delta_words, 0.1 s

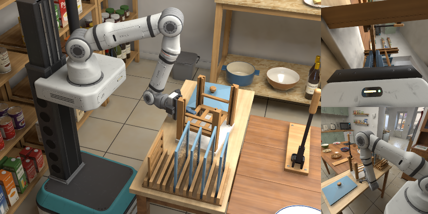R 138 1036 1370, 78 -1 -63, 0 -100 0, 7. Camera 1122, 0 59 81, 100 0 0

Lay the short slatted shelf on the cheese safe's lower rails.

R down 4 tipaway 0 close 7
